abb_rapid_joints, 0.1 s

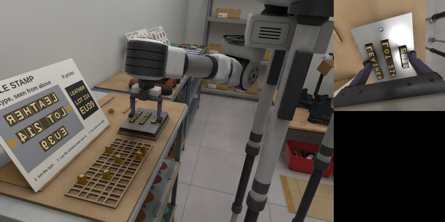R joints -58 102 98 136 87 76 13, 574 -52 68, 0 0 -100, -100 -2 0, 101. Torso joints 676. Base. Camera 264 805 502, 23 -88 -42, -96 -28 6
MoveAbsJ [-57.9,101.9,97.8,135.6,87.2,75.9,12.6], vmax, fine, tool0;
g_MoveTo 100.8;
Set_torso [676.1];
Set_base [0.0,0.0,0.0];

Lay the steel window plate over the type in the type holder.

MoveAbsJ [-58.0,102.1,97.6,135.6,87.1,76.0,12.6], vmax, fine, tool0;
g_MoveTo 90.8;
